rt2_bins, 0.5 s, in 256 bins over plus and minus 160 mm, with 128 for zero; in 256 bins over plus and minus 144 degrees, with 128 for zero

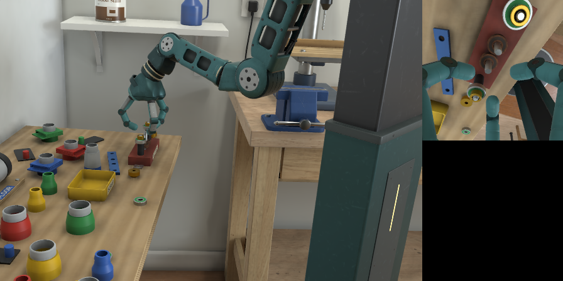R 492 78 78, 0 0 -100, -80 -60 0, 48, tips 0 -33 137, 28 16 137, -28 16 137. Base. Camera -500 880 501, 65 -69 -33, -72 -70 6

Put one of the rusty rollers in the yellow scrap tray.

0 128 128 94 128 128 128 176 128 130 127 126 127 127 130 127 127 128 128 128
